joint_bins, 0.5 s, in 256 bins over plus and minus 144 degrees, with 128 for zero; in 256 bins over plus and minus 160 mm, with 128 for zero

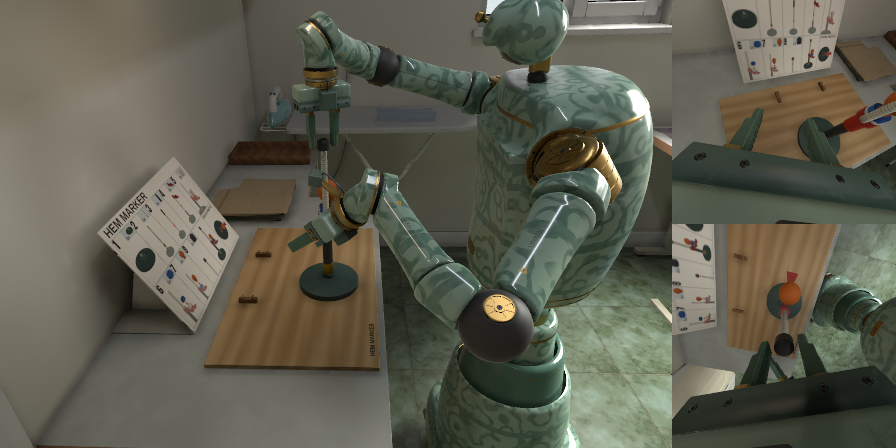R joints 112 5 -75 70 153 -140 7, 495 1 386, 0 0 -100, -90 -44 -1, 38. L joints 62 54 -55 127 70 -76 -122, 525 162 243, 66 -38 -64, -50 -87 0, 57. Torso joints 329. Base. Camera 411 940 713, 6 -87 -49, -100 -5 -3

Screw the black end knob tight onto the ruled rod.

128 128 128 128 129 127 72 88 128 128 128 128 128 128 128 132 128 128 128 128
